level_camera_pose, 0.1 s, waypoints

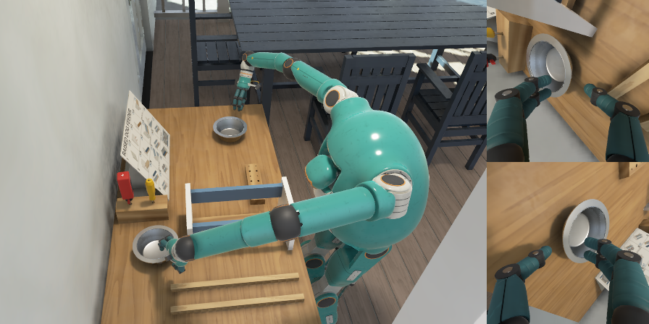R 22 1180 1646, -18 83 -52, -29 -55 -78, 49, tips 0 -34 145, 12 33 146, -12 33 146. L -201 1177 793, -34 83 45, 51 56 -66, 50, tips 0 34 146, 12 -32 146, -12 -33 147. Base. Camera 1283, 2 68 73, 100 -4 0
R506795662482583448471445422049t500500500i500500500m500500500 L450794448466583545551556434050t500500500i500500500m500500500 B500500500

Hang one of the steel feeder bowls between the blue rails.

R506795662482583447472444422049 L448800450466583545551556434050t500500499m500500499
